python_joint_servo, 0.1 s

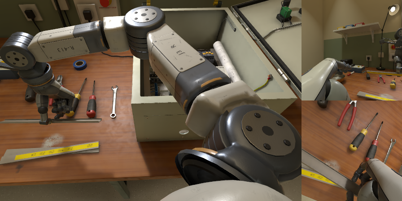R joints 92 25 -97 78 -84 84 -76, 467 -44 860, -41 50 -76, 47 -60 -65, 11, tips 17 28 107, 17 64 108, 6 45 63, -10 42 56, -22 42 51. L joints -28 19 39 124 106 -55 -29, 354 235 898, 45 -72 -53, -80 -6 -60, 96, tips 15 12 123, 21 -106 124, 4 -106 125, -13 -107 122, -28 -104 102. Torso joints 496. Camera 91 -55 1280, 42 -45 -79, -74 -68 0
right.servo_j([1.600, 0.441, -1.689, 1.364, -1.464, 1.465, -1.327])
right.gripper.move(0.011)
right.move_thumb(0.017, 0.028, 0.107)
right.move_index(0.017, 0.064, 0.108)
right.move_middle(0.006, 0.045, 0.063)
right.move_ring(-0.010, 0.042, 0.056)
right.move_little(-0.022, 0.042, 0.051)
left.servo_j([-0.495, 0.326, 0.682, 2.156, 1.845, -0.968, -0.504])
left.gripper.move(0.096)
left.move_thumb(0.015, 0.012, 0.123)
left.move_index(0.021, -0.106, 0.124)
left.move_middle(0.004, -0.106, 0.125)
left.move_ring(-0.013, -0.107, 0.122)
left.move_little(-0.028, -0.104, 0.102)
torso.move(0.496)

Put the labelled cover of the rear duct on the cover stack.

right.servo_j([1.580, 0.461, -1.634, 1.316, -1.365, 1.483, -1.338])
right.gripper.move(0.000)
right.move_thumb(0.017, 0.035, 0.103)
right.move_index(0.019, 0.055, 0.104)
right.move_ring(-0.011, 0.042, 0.057)
right.move_little(-0.021, 0.041, 0.052)
left.servo_j([-0.411, 0.305, 0.623, 2.125, 1.871, -0.986, -0.626])
